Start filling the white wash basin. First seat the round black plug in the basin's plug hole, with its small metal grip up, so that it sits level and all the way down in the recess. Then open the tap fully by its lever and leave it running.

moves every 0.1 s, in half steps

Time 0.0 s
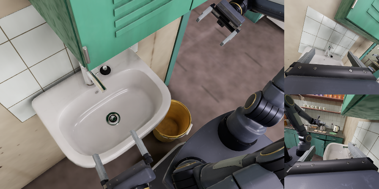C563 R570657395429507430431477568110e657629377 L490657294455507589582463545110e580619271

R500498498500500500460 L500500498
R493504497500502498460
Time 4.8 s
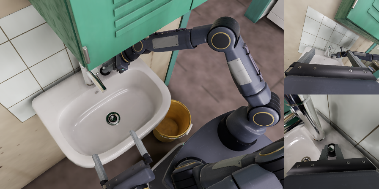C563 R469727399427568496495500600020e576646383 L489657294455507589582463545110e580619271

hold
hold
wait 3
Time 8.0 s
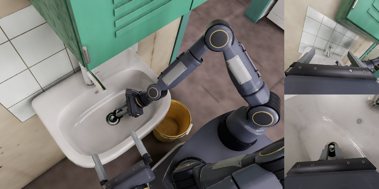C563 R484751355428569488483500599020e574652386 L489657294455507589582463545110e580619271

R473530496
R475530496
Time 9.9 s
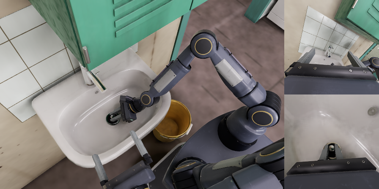C563 R478763355427567488483500599020e566667389 L489658294455507589582463545110e580619271

hold
hold
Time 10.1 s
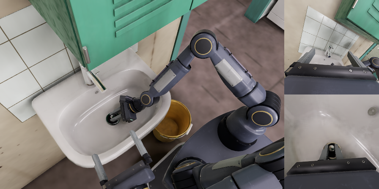C563 R478763355427567488483500599020e566666389 L489658294455507589582463545110e580619271

R504498499
R502496498
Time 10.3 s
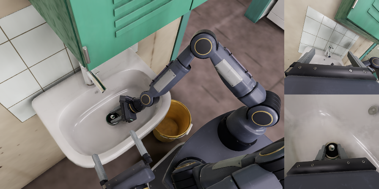C563 R478764355428568488483500599038e566666389 L489657294455507589582463545110e580619271

hold
hold
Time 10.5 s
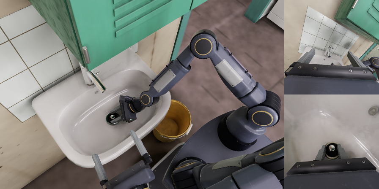C563 R478763355428568488483500599038e566666388 L489657294455507589582463545110e580619271

hold
R506490501
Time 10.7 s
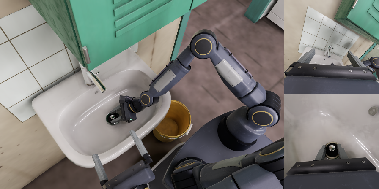C563 R478763355428568488483500599038e566665388 L489657294455507589582463545110e580619271

R510478502500502500500
R514456502500504500500
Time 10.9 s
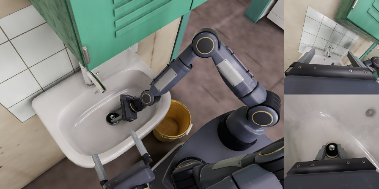C563 R479761355428568488484500599038e567663388 L489657294455507589582463545110e580619271

R516436500500506502500
R512418496500514502500e520418448
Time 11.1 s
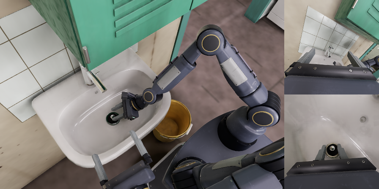C563 R481755355427568490486500599038e569658386 L489657294455507589582463545110e580619271

R505412493503524504462
R498408488503532504500
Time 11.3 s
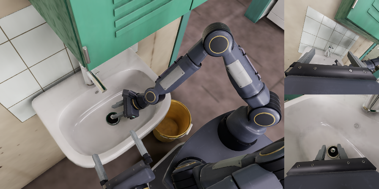C563 R481744354425567498496499600038e571648379 L489657294455507589582463545110e580619271

R496410490503536506500
R495410493501538506500
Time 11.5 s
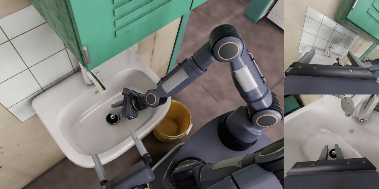C563 R480737353425566505506499600022e573640368 L489657294455507589582463545110e580619271

R495412497503538506500
R495408497503536506500
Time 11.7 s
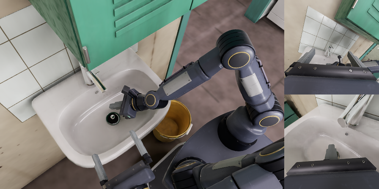C563 R480726353425564519522498597000e576633357 L489657294455507589582463545110e580619271

R496404499503538506500
R495404507501538506500 L504498499
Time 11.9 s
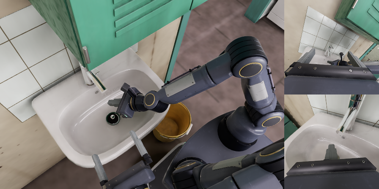C563 R479716353427562529535498594000e579629347 L489657294455507589582463545110e580619271

R492404513501538506500
R488410526501536504500
